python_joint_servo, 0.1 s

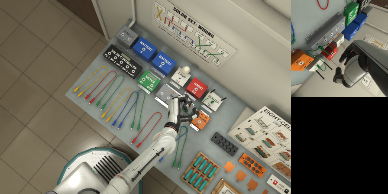R joints 3 17 112 -56 -21 -39, 793 -14 149, 86 -39 -32, 27 89 -36, 10, tips 24 45 155, 25 90 157, 8 61 105, -14 57 94, -31 55 85. Torso joints 431. Base. Camera 496 43 1404, 12 11 -99, 72 -70 1
arm.servo_j([0.061, 0.292, 1.951, -0.981, -0.374, -0.682])
arm.gripper.move(0.010)
arm.move_thumb(0.024, 0.045, 0.155)
arm.move_index(0.025, 0.090, 0.157)
arm.move_middle(0.008, 0.061, 0.105)
arm.move_ring(-0.014, 0.057, 0.094)
arm.move_little(-0.031, 0.055, 0.085)
torso.move(0.431)
base.move(0.000, 0.000, 0.000)

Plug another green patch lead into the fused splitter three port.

arm.servo_j([-0.031, 0.236, 1.983, -0.969, -0.147, -0.811])
arm.gripper.move(0.009)
arm.move_index(0.024, 0.089, 0.156)
arm.move_middle(0.008, 0.062, 0.105)
arm.move_little(-0.030, 0.055, 0.085)
